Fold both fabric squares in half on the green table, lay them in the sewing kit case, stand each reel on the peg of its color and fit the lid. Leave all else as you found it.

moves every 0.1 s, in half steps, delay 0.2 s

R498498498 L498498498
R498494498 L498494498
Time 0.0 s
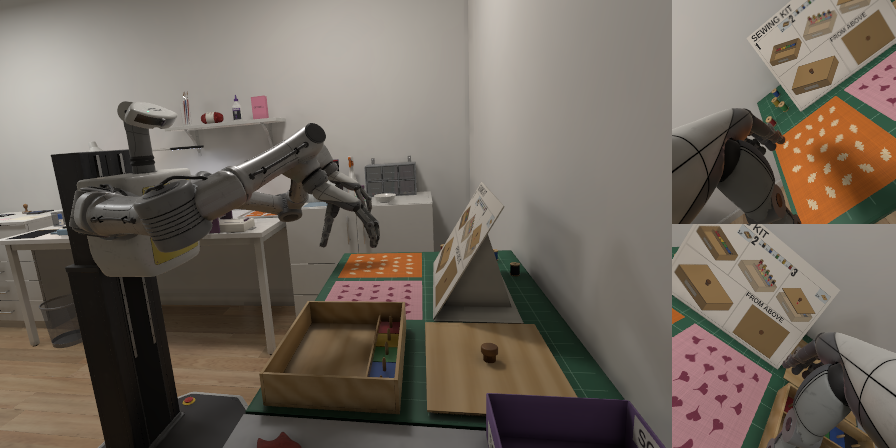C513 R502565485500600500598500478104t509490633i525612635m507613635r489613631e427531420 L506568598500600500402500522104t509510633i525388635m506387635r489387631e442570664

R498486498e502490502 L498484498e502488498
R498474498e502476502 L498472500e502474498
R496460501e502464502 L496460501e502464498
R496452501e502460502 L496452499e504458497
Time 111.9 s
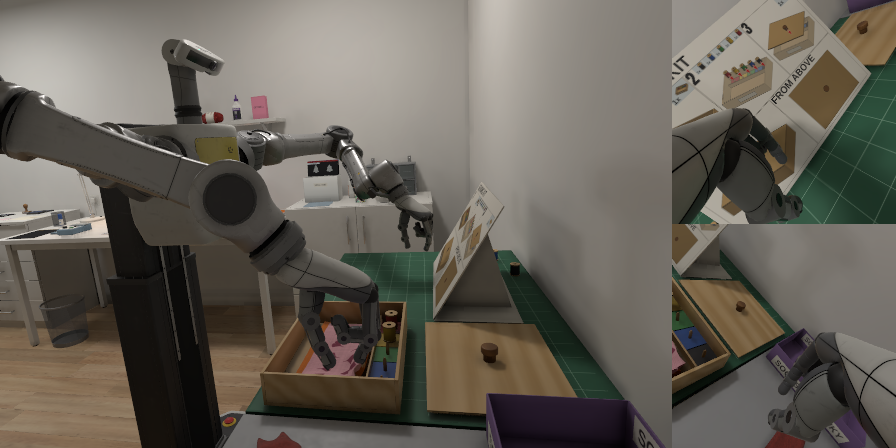C513 R499568361500600500599500516010t516532634i517569635m507547580r489543571e393483359 L554586544498600500417498556027t514479634i516419636m507453580r489456571e494506636

L535498604502476500500
L539500598502476498500
L555502582500476498500
L572508561500478498500
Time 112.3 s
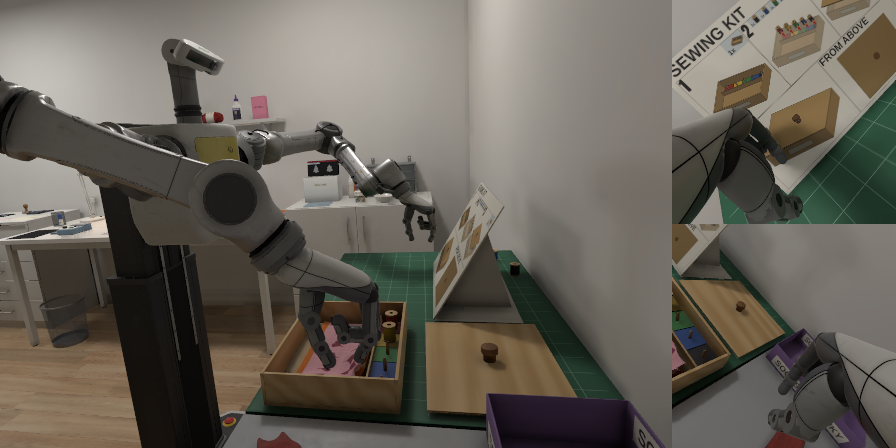C513 R499568361500600500599500516010t516532634i517569635m507547580r489543571e393483359 L562586567499600500409499541027t514479634i516419636m507453580r489456571e486502642

L589512531502480500500
L596512506502480498500e557522454
L584510491502482498500e554520453
L561506488502488498500
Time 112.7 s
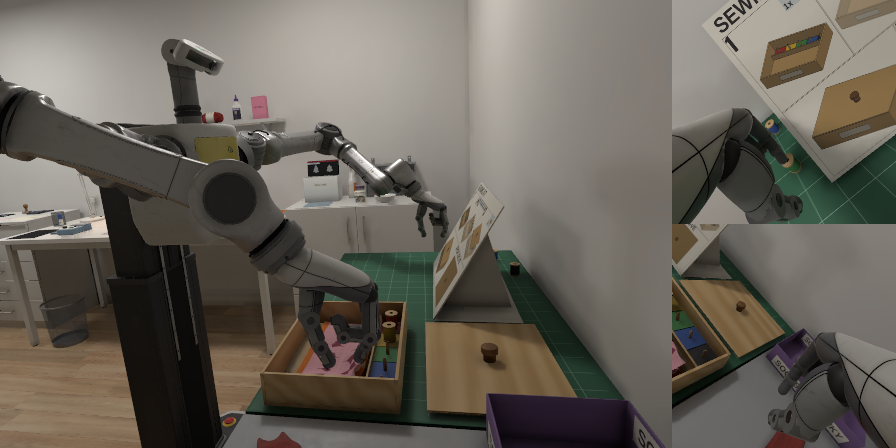C513 R499568361500600500599500516010t516532634i517569635m507547580r489543571e393483358 L578588577499600499404499526027t514479634i516419636m507453580r489456571e492505637

L529504490502494498500
hold
hold
hold
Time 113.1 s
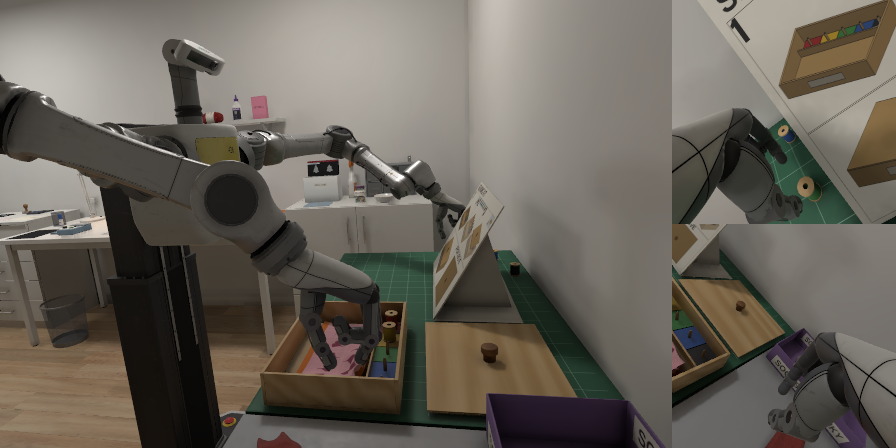C513 R499568361500600500599500516010t516532634i517569635m507547580r489543571e393483359 L589590576500600500402500519027t514479634i516419636m507453580r489456571e498508632

hold
hold
L500498500
L500500500
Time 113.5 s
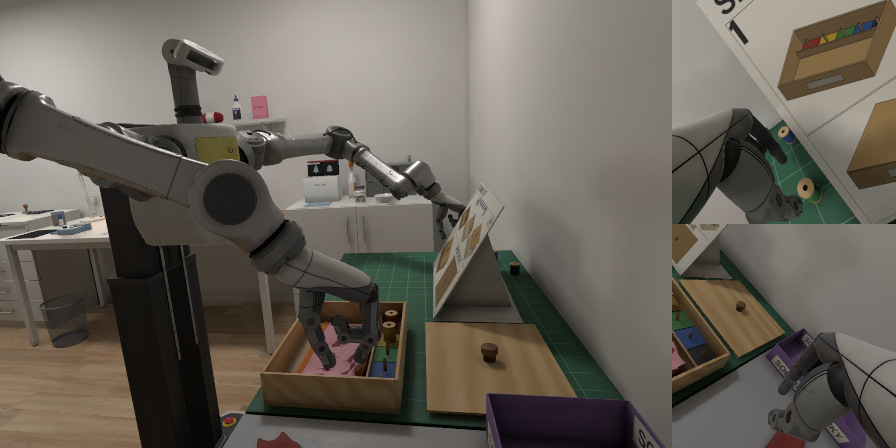C513 R499568361500600500599500516010t516532634i517569635m507547580r489543571e393483359 L589590576500600500402500519027t514479634i516419636m507453580r489456571e498508632

hold
hold
hold
L498518502
L496540502
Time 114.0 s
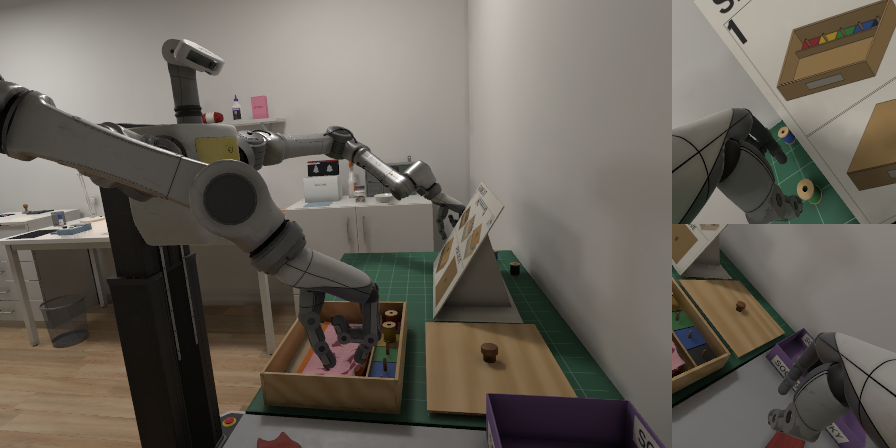C513 R499568361500600500599500516010t516532634i517569635m507547580r489543571e393483359 L589590575500600500402500519027t514479634i516419636m507453580r489456571e498508632

L496546502
L498542502
L498536502
L498530500
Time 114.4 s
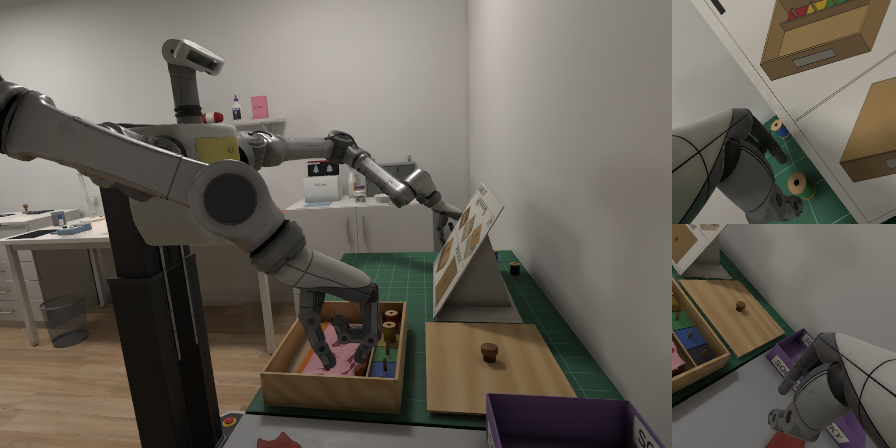C513 R499568361500600500599500516010t516532634i517569635m507547580r489543571e393483359 L589599576500600500402500519027t514479634i516419636m507453580r489456571e499514631

L496518501
L498506500
hold
Lt501496500i500502500
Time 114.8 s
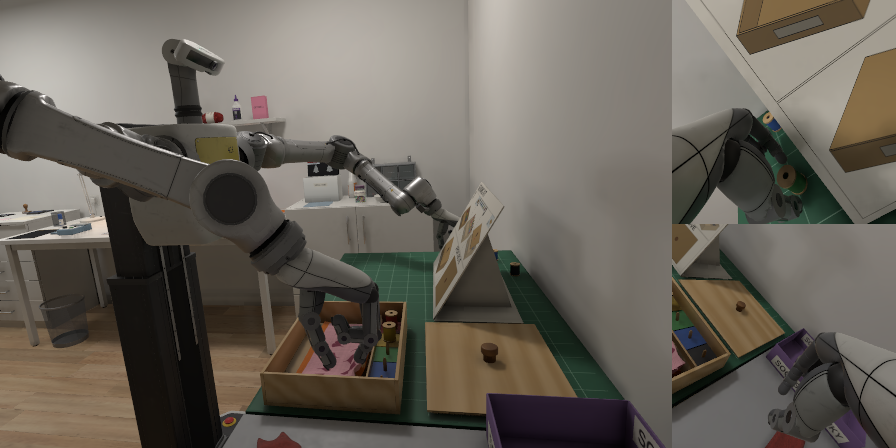C513 R499568361500600500599500516010t516532634i517569635m507547580r489543571e393483359 L589603576500600500402500519027t514479634i516419636m507453580r489456571e499517631

Lt501493500i500505500
Li500505500
Lt501495500i500505500
Lt501496500i500505500
Lt501496500i500505500
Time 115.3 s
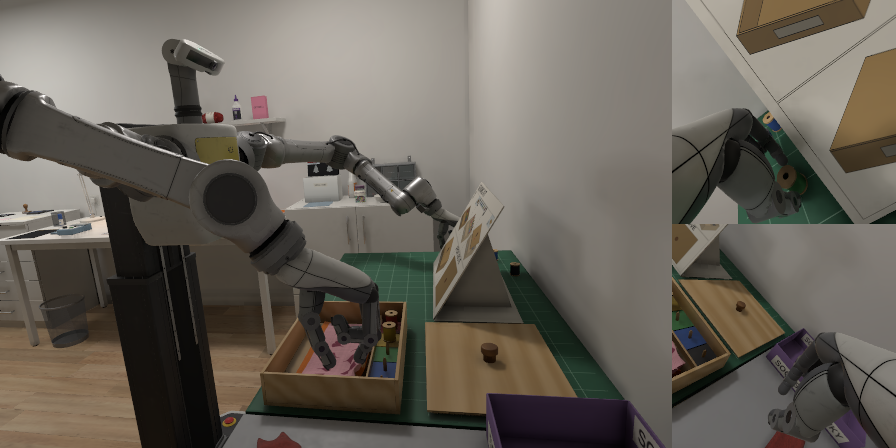C513 R499568361500600500599500516010t516532634i517569635m507547580r489543571e393483359 L589603576500600500402500519018t515473634i516424636m507453580r489456571e499517631

Lt501496500i500506500
Lt501496500i500506500
Lt500498499i500504499
Lt501492497i501508497m500500498r500500498
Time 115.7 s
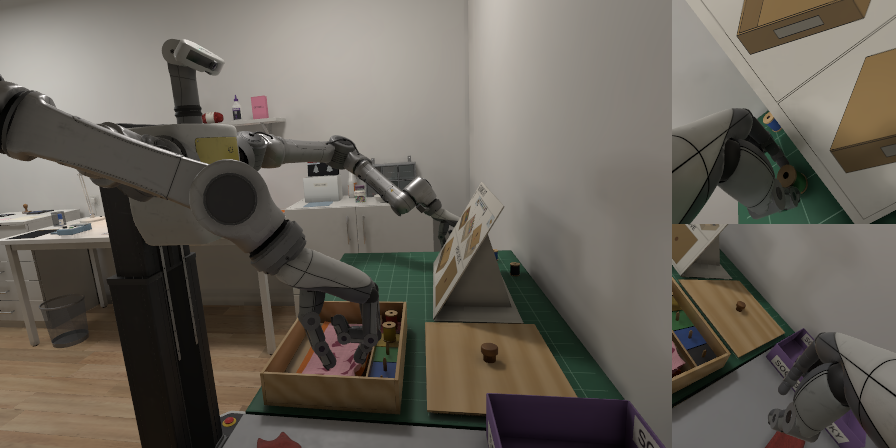C513 R499568361500600500599500516010t516532634i517569635m507547580r489543571e393483359 L589603576500600500402500519012t515469635i516429636m507453580r489456571e499517631

Lt501486496i502512496m500500496r500500497
Lt501485496i502513496r500500497
Lt501486496m500500497r500500497
Lt501486496m500500497r500500497
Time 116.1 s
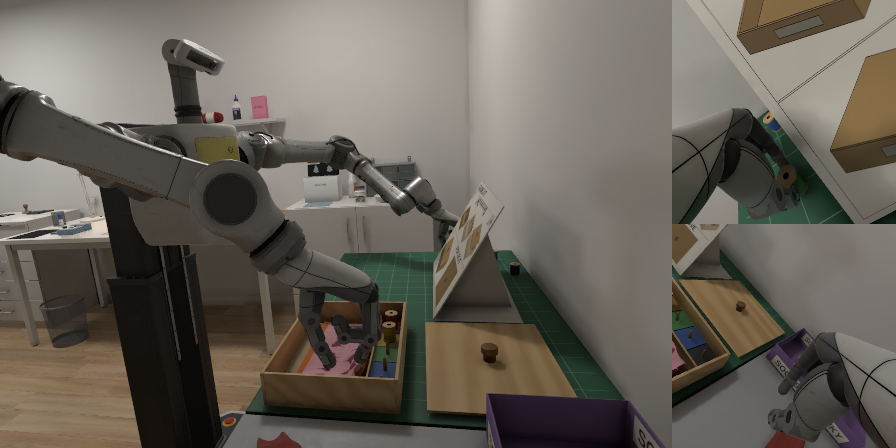C513 R499568361500600500599500516010t516532634i517569635m507547580r489543571e393483359 L589603576500600500402500519010t515468634i517431635m507453577r489456569e499517631

Lt501486496m500500497r500500497
Lt501487496m500500497r500499497
Lt501487496m500500497r500499497
Lt501487496m500500497r500499497
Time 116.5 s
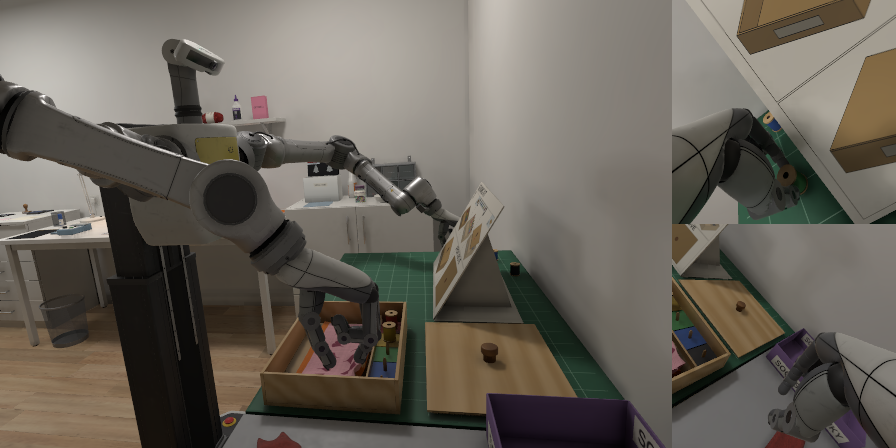C513 R499568361500600500599500516010t516532634i517569635m507547580r489543571e393483359 L589603576500600500402500519010t516468634i517431635m507453573r489456565e499517631

Lt501487496m500500497
L498498502t501487496m500499498r500499498
Lt501487497m500499498
Lt501487497m500499499r499499499
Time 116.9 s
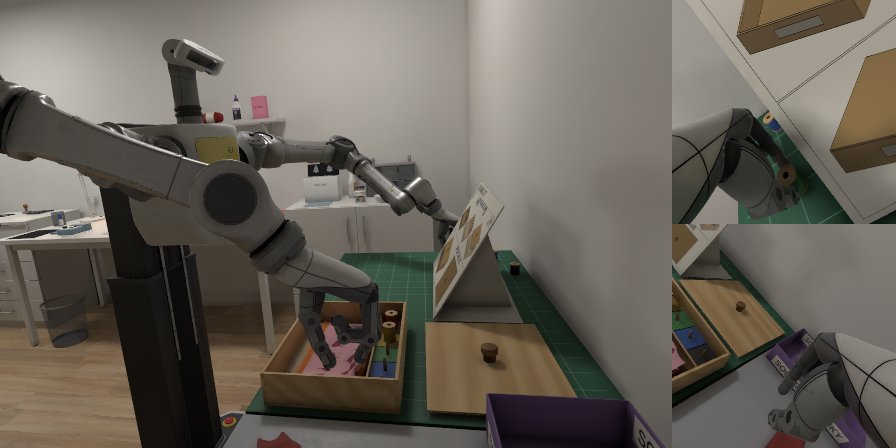C513 R499568361500600500599500516010t516532634i517569635m507547580r489543571e393483359 L589603576500600500402500519010t516468633i517431635m507453569r489455561e499517631

Lt501487497
Lt501486496
Lt501486496
L496484501t501486496
L496460502t501486496
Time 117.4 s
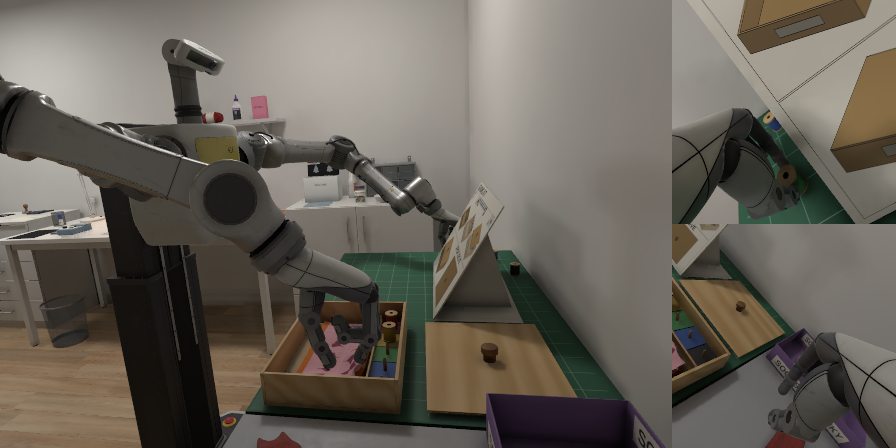C513 R499568361500600500599500516010t516532634i517569635m507547580r489543571e393483359 L589603576500600500402500519011t516468634i517431635m507452568r488454560e499517631

L492440503498500500500t501486496e495460509
L482432502t501486496e490450513
L461434507500504500500t501486496
L435446514500512500500t501486496
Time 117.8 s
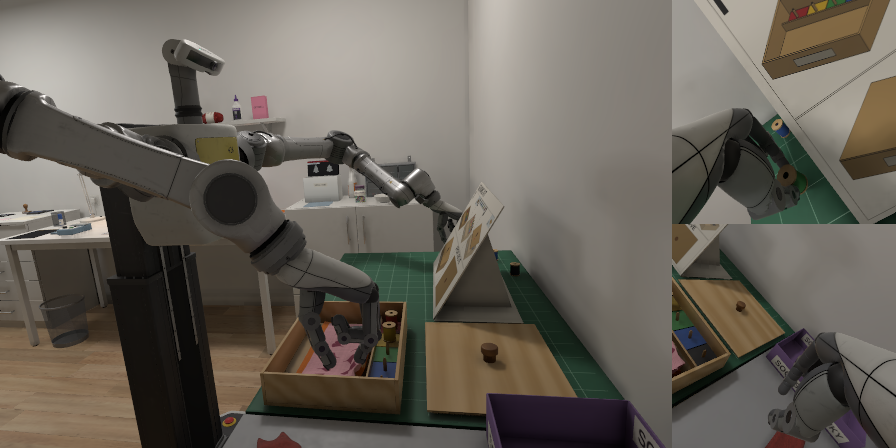C513 R499568361500600500599500516010t516532634i517569635m507547580r489543571e393483359 L588593576500600500402500519011t516468634i517431635m507452568r488454560e497509633

L414462509500518502500t500487496
L402474494500520502500t500487496
L409484467500520502500t500487496
L427492437498524502500t500487496
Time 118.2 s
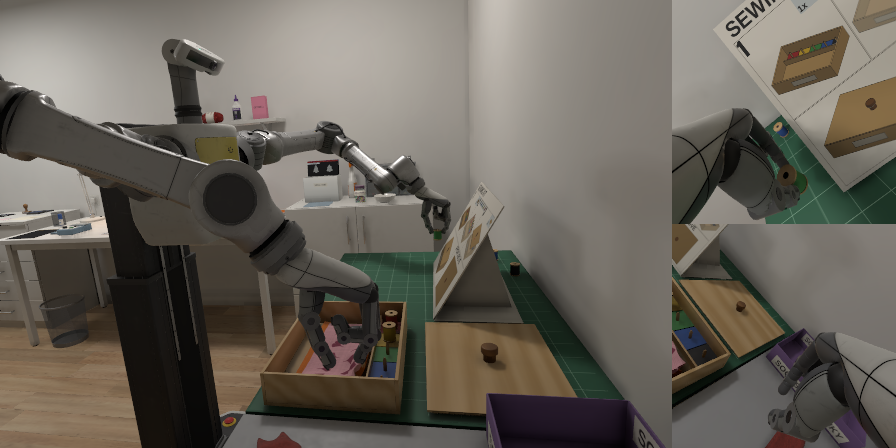C513 R498568361500600500599500516010t516532634i517569635m507547580r489543571e393483359 L571583577501600500404501530011t516468634i517431635m507452568r488454560e486501642

L447496414498526502500t500486496e519502488
L459500400500524502500t500487496e540508469
L464500396500520500500t500487496i502513496
L464500396498520500500t500487496
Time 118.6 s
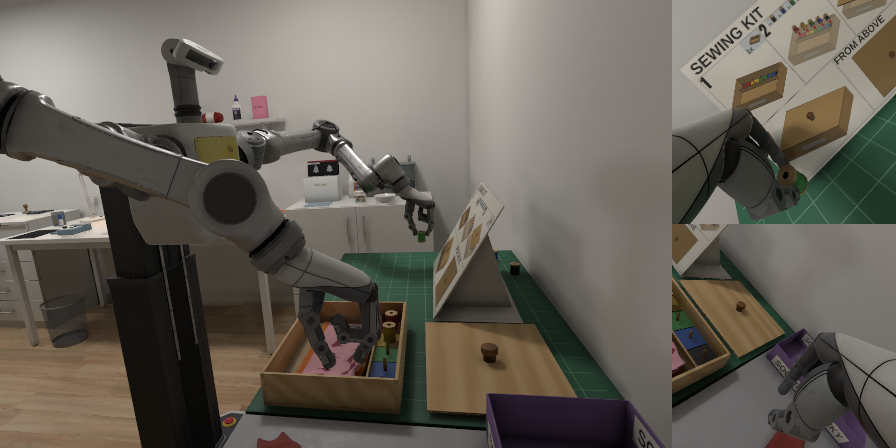C513 R499568361500600500599500516010t516532634i517569635m507547580r489543571e393483358 L559582560500600500411500545011t516468634i517431635m507452568r488454560e488501641

L465496398498520500500t500487497
L465498398498520502500t500486496
L465498398500518502500t500486496e555516445
L465498396500518500500t500486496e554516437
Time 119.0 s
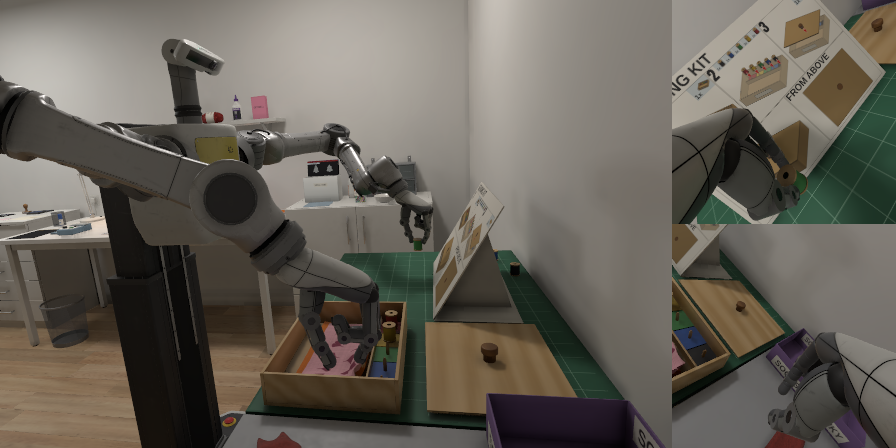C513 R499568361500600500599500516010t516532634i517569635m507547580r489543571e393483359 L552582538500600500418500558011t515468634i517431635m507452568r488454560e498506632

L465498398498520498500t500486496e554516435
L465500398498520500500t500486496
L465496398498520500500t500486496
L465498400500520500500t500486496
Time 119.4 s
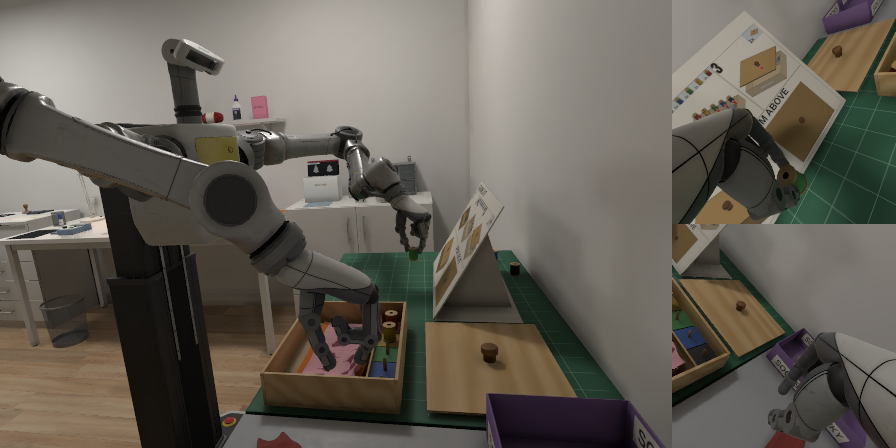C513 R499568361500600500599500516010t516532634i517569635m507547580r489543571e393483359 L545582515500600500427500569011t516468634i517431635m507452568r488454560e509510618

L465498400500520500500t500486496
L465498400498518500500t500486496e537508415
L465498398498518498500t500486496
L465498398498520498500t500486496
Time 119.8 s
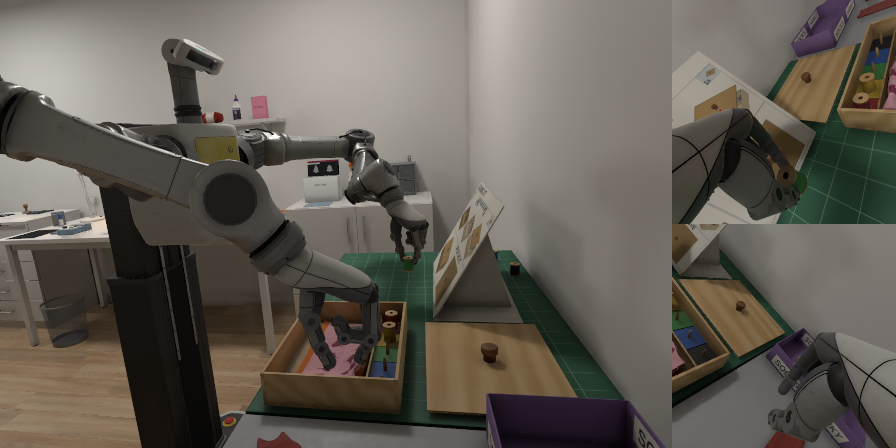C513 R499569361500600500599500516010t516532634i517569635m507547580r489543571e393483359 L538582493499600500438500578011t516468634i517431635m507452568r488454560e518512601

L467496399498520500500t500486496
L467496399500520500500t500486496
L465496398500518500500t500486496e515498397
L465498400498518498500t500486496e509496398
